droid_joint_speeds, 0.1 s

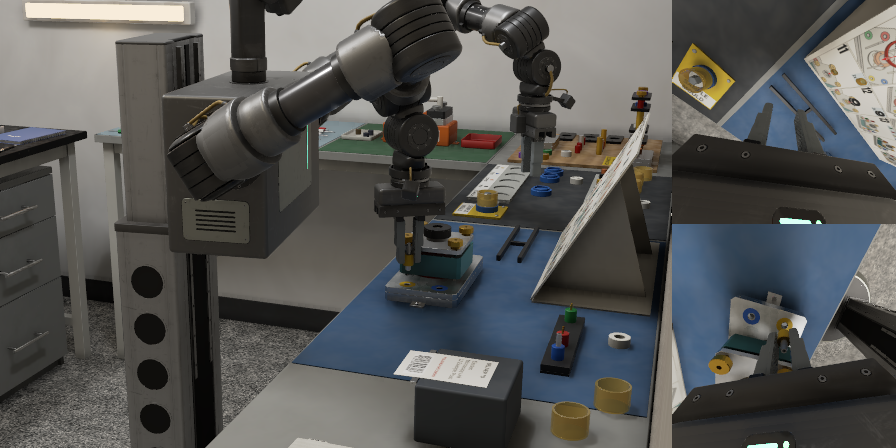R joints 123 12 -106 134 -61 17 100, 354 -92 77, 0 -1 -100, -92 -38 0, 16. L joints 131 36 -130 97 -73 31 -9, 537 342 140, 0 0 -100, 46 -89 0, 32. Torso joints 577. Base. Camera 583 -1597 566, -22 94 -28, 97 23 0

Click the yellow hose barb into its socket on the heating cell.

[-0.12, -0.05, -0.07, 0.01, -0.01, -0.16, 0.01, 0.92, 0.00, 0.00, 0.00, 0.00, 0.00, 0.00, 0.00, 0.71, 0.002, 0.000, 0.000, 0.00]
